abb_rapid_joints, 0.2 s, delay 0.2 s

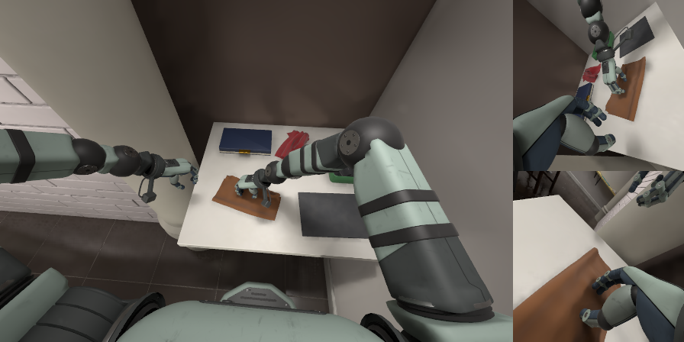R joints 107 -8 23 86 -13 -3 -60, 480 70 18, 0 -1 -100, 28 96 -1, 36, tips 13 16 104, 20 64 105, 6 64 105, -8 34 56. L joints 151 47 0 125 4 -6 -77, 431 247 153, 0 0 -100, -69 72 0, 24, tips 13 -21 104, 20 -58 106, 5 -58 106, -8 -33 56. Torso joints 787. Base. Head 5 54. Camera 128 8 670, 58 5 -81, 8 -100 0
T_ROB_R: MoveAbsJ [106.5,-8.4,22.5,85.5,-12.8,-3.3,-59.7], vmax, fine, tool0;
T_ROB_R: g_MoveTo 35.5;
T_ROB_R: Set_thumb [12.6,15.5,104.1];
T_ROB_R: Set_index [19.7,63.7,105.4];
T_ROB_R: Set_middle [5.5,63.6,105.2];
T_ROB_R: Set_ring [-8.3,34.2,55.7];
T_ROB_L: MoveAbsJ [151.4,46.6,0.2,125.2,3.8,-6.1,-77.2], vmax, fine, tool0;
T_ROB_L: g_MoveTo 24.4;
T_ROB_L: Set_thumb [13.0,-21.1,104.5];
T_ROB_L: Set_index [20.2,-58.0,105.7];
T_ROB_L: Set_middle [5.2,-58.1,105.5];
T_ROB_L: Set_ring [-8.4,-33.4,55.7];
Set_torso [787.4];
Set_base [0.0,0.0,0.0];
Set_head [4.6,54.4];

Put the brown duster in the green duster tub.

T_ROB_R: MoveAbsJ [106.0,-8.5,22.4,85.2,-12.9,-3.2,-59.8], vmax, fine, tool0;
T_ROB_R: g_MoveTo 35.7;
T_ROB_R: Set_thumb [12.7,15.3,104.1];
T_ROB_R: Set_ring [-8.3,34.2,55.2];
T_ROB_L: g_MoveTo 24.2;
T_ROB_L: Set_thumb [13.0,-20.5,104.5];
T_ROB_L: Set_index [19.8,-58.7,105.0];
T_ROB_L: Set_middle [5.5,-58.6,105.3];
T_ROB_L: Set_ring [-8.4,-33.3,55.3];
Set_base [0.0,0.2,0.0];
